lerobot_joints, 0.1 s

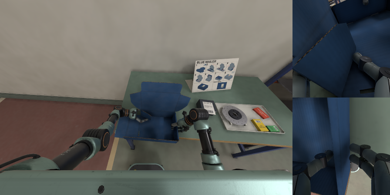R joints -7 10 114 27 -103 104, 383 -212 861, 4 28 -96, -8 -96 -28, 30, tips 0 -24 146, 12 23 146, -12 23 146. L joints 29 -2 30 75 -81 -53, 507 -6 825, -1 -96 -27, -91 11 -39, 40, tips 0 30 145, 12 -28 147, -12 -26 147. Torso joints 789. Base. Head 0 52. Camera 124 0 1545, 62 0 -78, 0 -100 0
{"right_j1.pos": -6.5, "right_j2.pos": 10.1, "right_j3.pos": 113.8, "right_j4.pos": 26.7, "right_j5.pos": -102.7, "right_j6.pos": 103.6, "right_grip.pos": 23, "right_thumb_x.pos": 0.0, "right_thumb_y.pos": -23.8, "right_thumb_z.pos": 145.6, "right_index_x.pos": 11.5, "right_index_y.pos": 23.0, "right_index_z.pos": 146.4, "right_middle_x.pos": -11.5, "right_middle_y.pos": 22.6, "right_middle_z.pos": 146.4, "left_j1.pos": 29.3, "left_j2.pos": -1.7, "left_j3.pos": 30.0, "left_j4.pos": 75.4, "left_j5.pos": -81.1, "left_j6.pos": -53.0, "left_grip.pos": 32, "left_thumb_x.pos": 0.0, "left_thumb_y.pos": 30.1, "left_thumb_z.pos": 144.6, "left_index_x.pos": 11.5, "left_index_y.pos": -28.2, "left_index_z.pos": 147.5, "left_middle_x.pos": -11.5, "left_middle_y.pos": -26.4, "left_middle_z.pos": 146.7, "t1.pos": 789.1, "forward.pos": 0.0, "left.pos": 0.0, "turn_left.pos": 0.0, "pan.pos": 0.0, "tilt.pos": 51.5}

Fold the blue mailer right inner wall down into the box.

{"right_j1.pos": -8.7, "right_j2.pos": 22.6, "right_j3.pos": 118.1, "right_j4.pos": 47.7, "right_j5.pos": -95.0, "right_j6.pos": 110.0, "right_grip.pos": 24, "right_thumb_x.pos": 0.0, "right_thumb_y.pos": -23.6, "right_thumb_z.pos": 145.3, "right_index_x.pos": 11.5, "right_index_y.pos": 22.7, "right_index_z.pos": 146.4, "right_middle_x.pos": -11.5, "right_middle_y.pos": 22.7, "right_middle_z.pos": 146.2, "left_j1.pos": 29.6, "left_j2.pos": -1.7, "left_j3.pos": 28.2, "left_j4.pos": 75.3, "left_j5.pos": -79.5, "left_j6.pos": -55.3, "left_grip.pos": 35, "left_thumb_x.pos": 0.0, "left_thumb_y.pos": 35.3, "left_thumb_z.pos": 145.8, "left_index_x.pos": 11.5, "left_index_y.pos": -24.3, "left_index_z.pos": 146.8, "left_middle_x.pos": -11.5, "left_middle_y.pos": -26.6, "left_middle_z.pos": 146.7, "t1.pos": 788.3, "forward.pos": 0.0, "left.pos": 0.1, "turn_left.pos": 0.0, "pan.pos": -0.1, "tilt.pos": 51.5}
